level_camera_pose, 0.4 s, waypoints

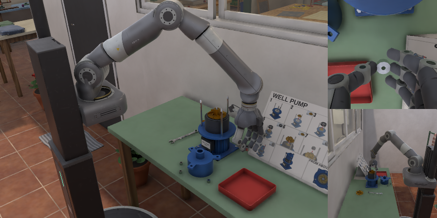R 285 786 1161, -1 100 0, 84 1 54, 22, tips 0 -22 175, 30 17 177, 0 24 179, -30 18 177. Camera 891, -4 45 89, 100 8 0
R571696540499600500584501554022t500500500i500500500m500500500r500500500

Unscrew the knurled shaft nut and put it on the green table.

R571713540500600500584500554008t500506498m500491498
